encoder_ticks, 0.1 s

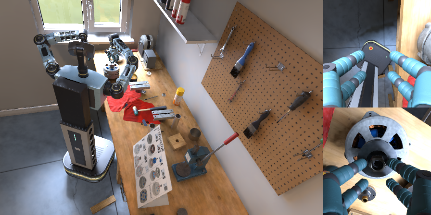R joints 106 10 -90 65 103 -98 -5, 524 -16 167, -1 1 -100, 47 88 0, 30, tips 18 -23 131, 19 23 131, -19 22 131, -19 -23 131. L joints 114 52 -88 114 -68 103 6, 398 181 200, 2 2 -100, 51 -86 0, 36, tips 19 26 131, 19 -26 131, -19 -26 131, -19 25 131. Torso joints 674. Base. Camera -919 -617 1281, 69 3 -72, 24 -95 19
3250,2157,1023,2792,3225,927,1993,30,18,-23,131,19,23,131,-19,22,131,-19,-23,131,3350,2635,1051,3348,1269,3223,2115,36,19,26,131,19,-26,131,-19,-26,131,-19,25,131,674,0,0,2048

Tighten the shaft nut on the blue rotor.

3238,2129,1042,2765,3203,921,1557,30,18,-23,131,19,23,131,-19,23,131,-19,-23,131,3349,2635,1050,3348,1269,3223,2115,36,19,26,131,19,-26,131,-19,-25,131,-19,25,130,675,0,0,2048
